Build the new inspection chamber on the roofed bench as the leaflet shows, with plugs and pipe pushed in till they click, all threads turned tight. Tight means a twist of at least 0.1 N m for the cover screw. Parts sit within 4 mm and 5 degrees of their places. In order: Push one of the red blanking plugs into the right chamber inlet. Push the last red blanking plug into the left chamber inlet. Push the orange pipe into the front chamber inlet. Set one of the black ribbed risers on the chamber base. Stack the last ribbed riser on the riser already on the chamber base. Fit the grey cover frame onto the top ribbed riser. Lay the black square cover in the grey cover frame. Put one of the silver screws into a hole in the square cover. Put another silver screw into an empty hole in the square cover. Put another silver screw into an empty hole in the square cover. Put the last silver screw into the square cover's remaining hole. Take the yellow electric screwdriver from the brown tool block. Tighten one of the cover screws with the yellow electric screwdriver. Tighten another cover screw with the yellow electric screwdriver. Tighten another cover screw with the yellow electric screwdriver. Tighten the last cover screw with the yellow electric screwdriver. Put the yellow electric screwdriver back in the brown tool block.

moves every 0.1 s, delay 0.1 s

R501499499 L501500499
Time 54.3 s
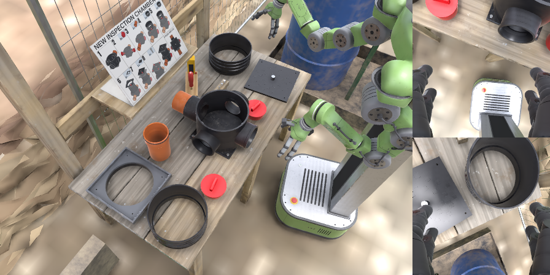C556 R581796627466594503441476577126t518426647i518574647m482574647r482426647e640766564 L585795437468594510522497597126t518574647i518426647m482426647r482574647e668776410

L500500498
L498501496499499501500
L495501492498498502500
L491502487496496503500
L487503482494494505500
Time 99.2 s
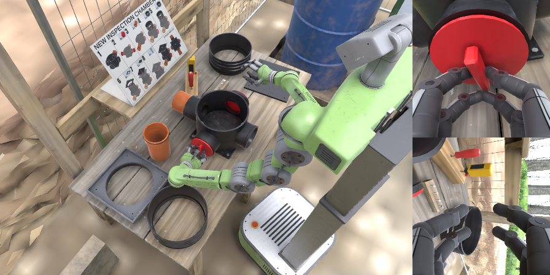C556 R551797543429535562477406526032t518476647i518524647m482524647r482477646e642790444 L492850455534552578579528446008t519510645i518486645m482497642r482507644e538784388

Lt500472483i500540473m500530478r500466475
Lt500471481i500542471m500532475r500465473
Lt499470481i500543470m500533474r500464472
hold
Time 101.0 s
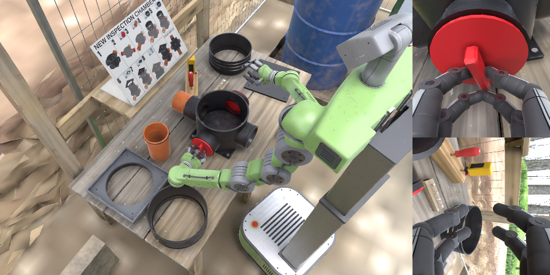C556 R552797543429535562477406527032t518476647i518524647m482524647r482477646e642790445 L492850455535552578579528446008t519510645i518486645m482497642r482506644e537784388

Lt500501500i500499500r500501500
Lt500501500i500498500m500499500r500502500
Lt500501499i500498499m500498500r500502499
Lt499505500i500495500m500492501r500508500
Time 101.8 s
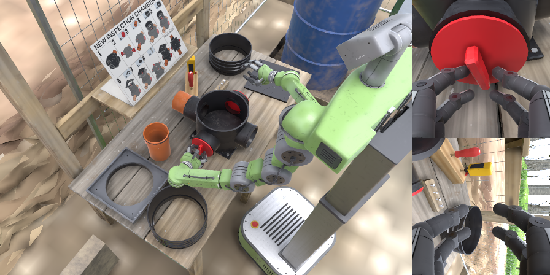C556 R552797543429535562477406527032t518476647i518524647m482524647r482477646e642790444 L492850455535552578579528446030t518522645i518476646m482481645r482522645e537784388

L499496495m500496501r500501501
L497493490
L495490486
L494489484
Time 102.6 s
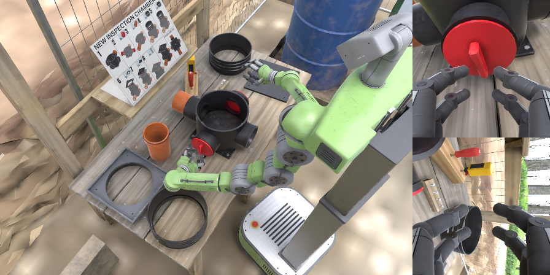C556 R552797543429535562477406527032t518476647i518524647m482524647r482477646e642790444 L488845447535552578579528446032t518523646i518475647m482476646r482524647e537783385

hold
hold
hold
R501491500t500498499i500502500m500503500r500497500 L501490500498499502500e509504499
R501483500t500492499i500508500m500508500r500492500 L501479501495498504500e517505499
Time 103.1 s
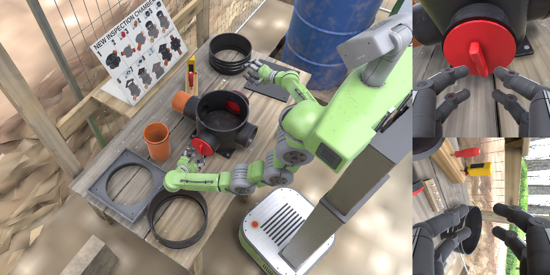C556 R552797543429535562477406527032t518476647i518524647m482524647r482476646e642790445 L488845447535552578579528446033t518524646i518475647m482476646r482524647e537783385

R501474500t500487500i500513500m500514500r500486501 L502468501493498505500e522504499
R502468499t500484500i500517500m500517500r500483500e497498504 L502460501491497506500e520499499
R501467499t500483500i500518500m500518500r500482500 L502453502489497507500
R501470500t500482500i500519500m500519500r500481500 L501449502488497508500
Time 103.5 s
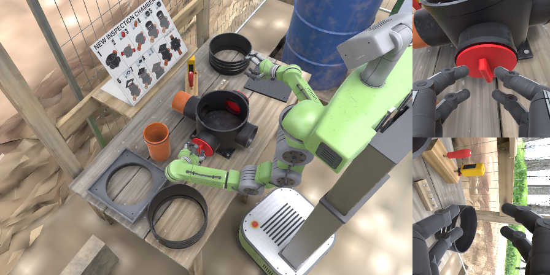C556 R552786543429534562477406526062t518461647i518538647m482538647r482462647e641790446 L488831448527563573579528446033t518524646i518475647m482476646r482524647e545784384

R500477500t500482500i500519500m500519500r500481500 L501447503488497509500
R501483500t500482500i500519500m500519500r500481500 L501448503488496509500
R501490500t500484500i500518499m500518499r500482499 L501448507488495509500
Rt500489500i500515499m500515499r500485499 L501450512489494509500
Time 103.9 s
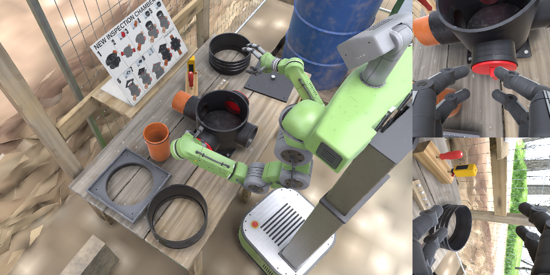C556 R552777543429535562477406527108t518438647i518562647m482562647r482438647e639789449 L488810449513578561579529446033t518524646i518475647m482476646r482524647e550780385

Rt500491500 L500456521491492511500
Rr500496500 L500464529493490512500
L499473537496489512500
L498482541498489511500
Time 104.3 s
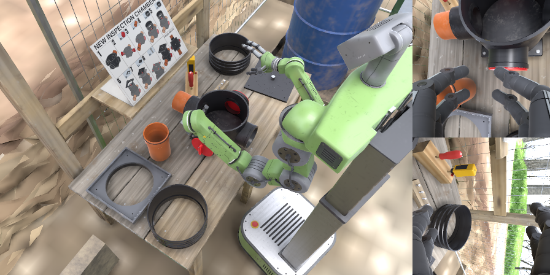C556 R552777543429535562477406527126t518426647i518574646m482574646r482426646e639788449 L487793458493586551580536452033t518524646i518475647m482476646r482524647e550776389

L498491540500490510500
L499496535501491509500
L499499526502493507500
L500499518502495505500
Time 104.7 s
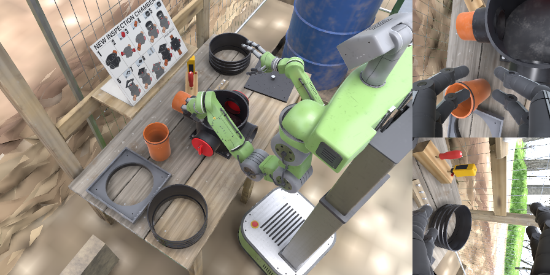C556 R552777544429535562477406527126t518426647i518574646m482574646r482426646e639788449 L486789474474584548581546463033t518524646i518475647m482476646r482524647e550776396

L500500509
hold
hold
R500499499 L500500499500500501500
hold
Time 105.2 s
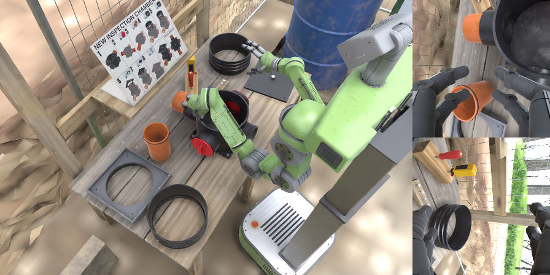C556 R552777544429535562477406527126t518426647i518574646m482574646r482426646e639788449 L486789478470582548580549466033t518524646i518475647m482476646r482524647e550776398

L501499499
hold
hold
B500502503
B500510511
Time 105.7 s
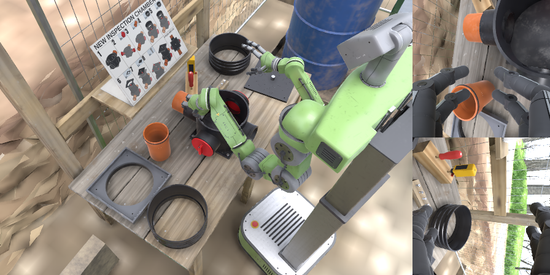C556 R552777543429535562477406527126t518426647i518574646m482574646r482426646e639788449 L486789478470582548580550466033t518524646i518475647m482476646r482524647e550776398

B500521524
B499533537
L496501495501500499500 B498542549
B498551558
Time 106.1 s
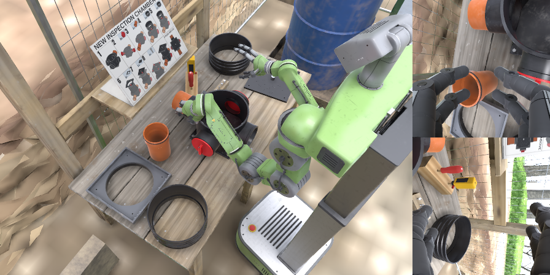C556 R539777535426535557476406526126t518426647i518574646m482574646r482426646e630788445 L476789465466582546582550471033t518524646i518475647m482476646r482524647e545776389

B498557565
B497562570
B496564574
B496564575
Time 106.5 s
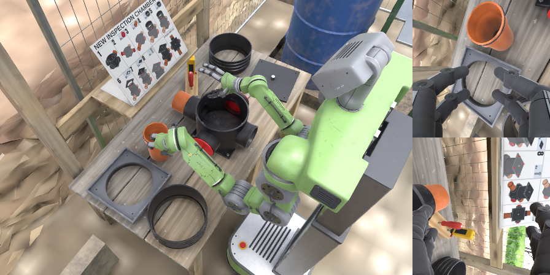C556 R497777501417535543471406520126t518426647i518574646m482574646r482426646e604788430 L449790421459582540586549486033t518524646i518475647m482476646r482524647e531776359

B496563573
B496559569
B497554562
L502499501 B498546553
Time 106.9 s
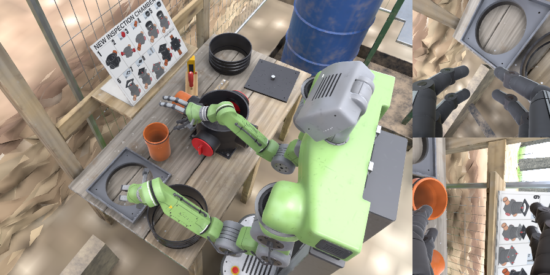C556 R460777454410535525468406514126t518426647i518574646m482574646r482426646e579788408 L429790366452582530587549505033t518524646i518475647m482476646r482524647e522776323

B499537542
B499526531
B500515519
hold
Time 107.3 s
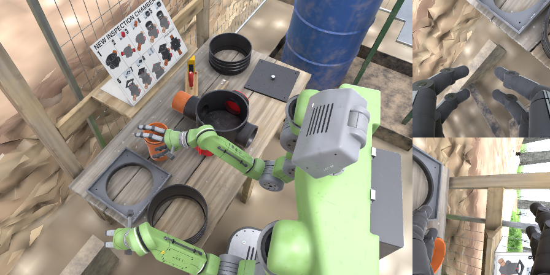C556 R442777421407535513466406509126t518426647i518574646m482574646r482426646e566788391 L423790330448582524586549516033t518524646i518475647m482476646r482524647e521776300

hold
hold
hold
hold
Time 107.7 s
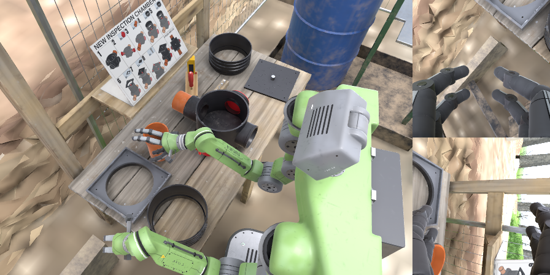C556 R441777420407535511466406509126t518426647i518574646m482574646r482426646e565788390 L423789328448582523585549517033t518524646i518475647m482476646r482524647e521776298

R499500498503499499500
R497502500507498497500
R496505502511497495500
R495506503513496493500
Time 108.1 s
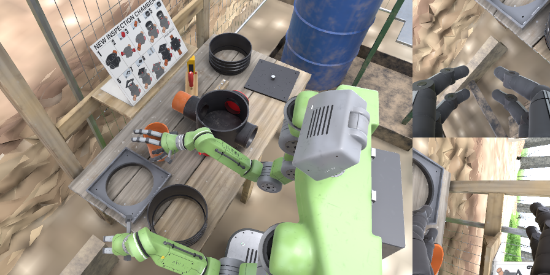C556 R440777419407536512464407505126t518426647i518574646m482574646r482426646e564788390 L423790327448582523585549517033t518524646i518475647m482476646r482524647e521776298

R493507503515495492500
R492507502516494492500
R493507501517494492500
R493507502517495492500
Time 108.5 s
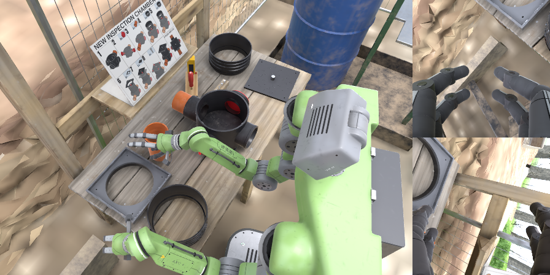C556 R437781420411543513455412483126t518426647i518574646m482574646r482426646e559788392 L423789327448582523585549517033t518524646i518475647m482476646r482524647e521776298

R493507502517495491500
R493507503517494491500
R492507502516494491500
R492508502516494492500
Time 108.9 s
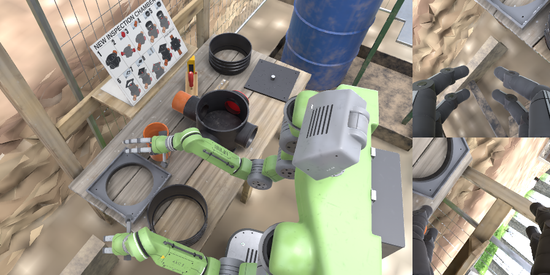C556 R433784421415550518447426458126t518426647i518574646m482574646r482426646e554786392 L423789327448582523585549517033t518524646i518475647m482476646r482524647e521776298

R492507502516494492500
R493508502516493491500
R493507502516493491500
R493508503516493490500
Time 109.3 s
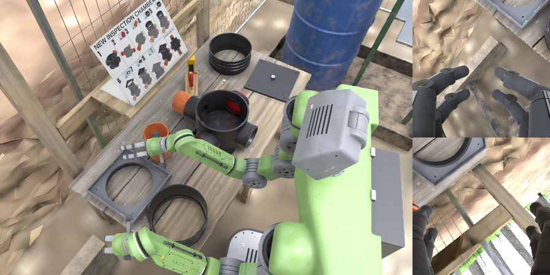C556 R430788423420555522444445438126t518426647i518574646m482574646r482426646e549785393 L423790327448582523585549517033t518524646i518475647m482476646r482524647e521776298

R492507502515493490500
R493507502515493491500
R493507502515492491500
R493507502515492490500
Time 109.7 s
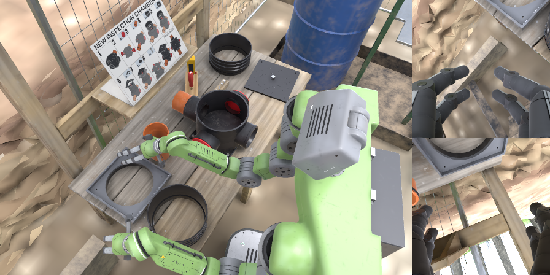C556 R426792424425561527446468422126t518426647i518574646m482574646r482426646e543783393 L423790327448582523585549517033t518524646i518475647m482476646r482524647e521776298

R493507502515492490500
R494507502514492490500
R495507503514492490500
R497507503514492490500
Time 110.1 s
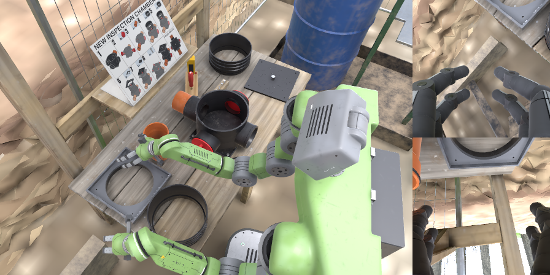C556 R423795425431565532453494412126t518426647i518574646m482574646r482426646e538781393 L423790327448582523585549517033t518524646i518475647m482476646r482524647e521776298

R498507503514492490500
R500507502514492489500
R501507502514491489500
R502507503514491489500
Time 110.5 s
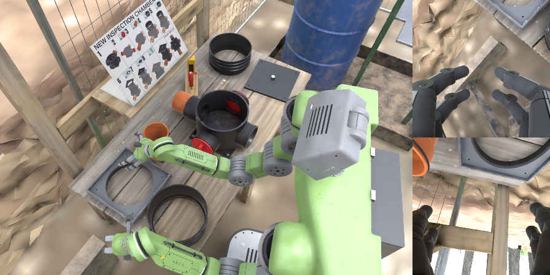C556 R422799426437568538465519408126t518426647i518574646m482574646r482426646e534780393 L423790327448582523585549517033t518524646i518475647m482476646r482524647e521776298

R504507503513491489500
R505506503513491489500
R506507503513491489500
R507507503513491489500
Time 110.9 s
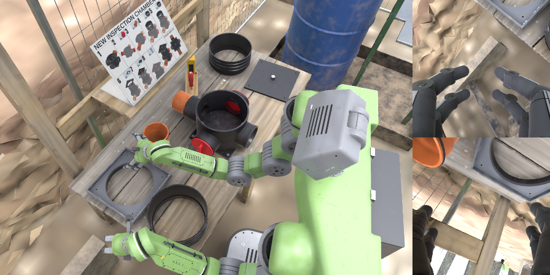C556 R423802428443570543482541411126t518426647i518574646m482574646r482426646e533779392 L423790327448582523585549517033t518524646i518475647m482476646r482524647e521776298

R508507503512491489500
R509507504512491488500
R509507504512491488500
R509507504512491488500
